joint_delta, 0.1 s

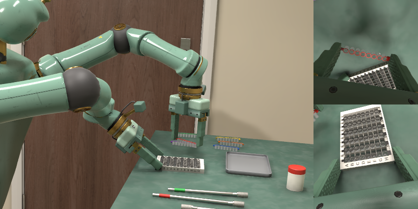R joints 127 -19 -107 92 -157 96 81, 549 185 18, 77 15 -62, 19 -98 0, 86. L joints -31 137 50 91 144 -93 -54, 608 294 52, 0 0 -100, 88 -47 0, 79. Torso joints 106. Camera 813 -1083 441, -21 96 -21, 97 22 5

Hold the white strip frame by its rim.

R500500499500501503501490 L474513556527490482405496
